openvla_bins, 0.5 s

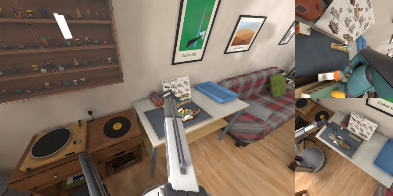R 294 80 987, 43 83 35, 41 -53 74, 0, tips 15 35 122, 16 64 122, 7 32 73, -8 28 67, -17 30 58. Base. Camera 812, 0 -81 -58

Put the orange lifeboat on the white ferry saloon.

132 138 114 128 70 87 0 128 128 128 128 128 128 128 128 128 128 128 128 128 128 128 128 128 128
